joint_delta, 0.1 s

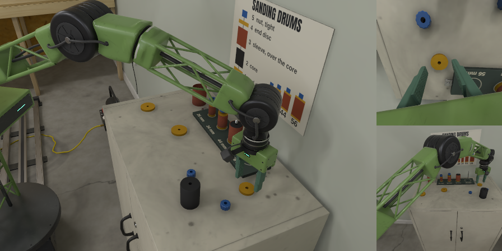R joints 10 61 50 0 69 -61, 1114 -195 32, 0 0 -100, -77 64 0, 56. Torso joints 618. Base. Camera 1049 -810 656, -13 80 -59, 98 17 1

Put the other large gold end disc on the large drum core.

R500503502500495500500 B500500500
